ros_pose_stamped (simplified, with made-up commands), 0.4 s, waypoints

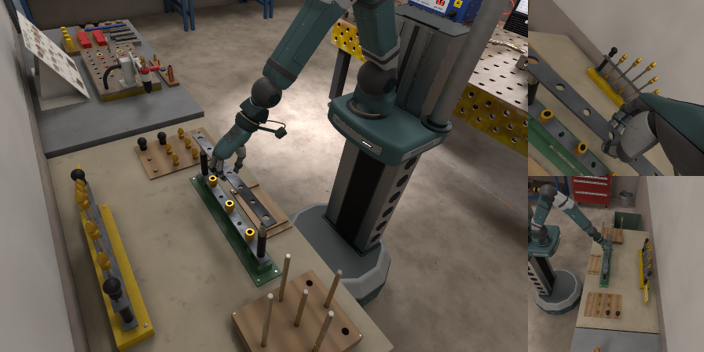R 566 -6 209, 0 -3 -100, 100 0 0, 24, tips 15 26 124, 23 65 125, 5 65 125. Base. Camera 881 586 837, -43 -59 -69, -83 55 5
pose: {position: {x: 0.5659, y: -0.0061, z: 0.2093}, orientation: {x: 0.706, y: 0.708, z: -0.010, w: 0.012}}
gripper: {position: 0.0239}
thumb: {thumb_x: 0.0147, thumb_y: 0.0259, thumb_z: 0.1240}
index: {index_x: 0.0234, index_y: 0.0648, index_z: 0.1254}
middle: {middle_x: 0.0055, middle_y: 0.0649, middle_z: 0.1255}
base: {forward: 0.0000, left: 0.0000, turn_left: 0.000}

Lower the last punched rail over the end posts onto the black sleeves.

pose: {position: {x: 0.5666, y: -0.0056, z: 0.1972}, orientation: {x: 0.718, y: 0.696, z: -0.002, w: 0.004}}
gripper: {position: 0.0092}
thumb: {thumb_x: 0.0168, thumb_y: 0.0538, thumb_z: 0.1140}
index: {index_x: 0.0214, index_y: 0.0495, index_z: 0.1204}
middle: {middle_x: 0.0056, middle_y: 0.0515, middle_z: 0.1197}
base: {forward: -0.0001, left: 0.0000, turn_left: 0.000}
